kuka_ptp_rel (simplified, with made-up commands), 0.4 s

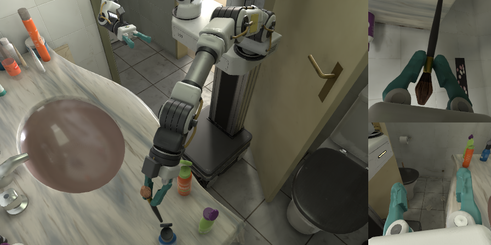R joints 73 54 52 122 -146 -72 -153, 353 -129 247, -8 99 -7, 97 10 24, 72. L joints 11 56 -16 48 16 34 -22, 710 401 281, 63 25 -74, -13 97 22, 10. Torso joints 722. Camera 821 622 859, -42 -45 -79, -73 68 1

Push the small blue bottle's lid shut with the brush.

L: PTP_REL {A1 2.17, A2 0.69, A3 -0.82, A4 -0.10, A5 3.93, A6 -0.48, A7 9.97}
L: GRIP(0.0)
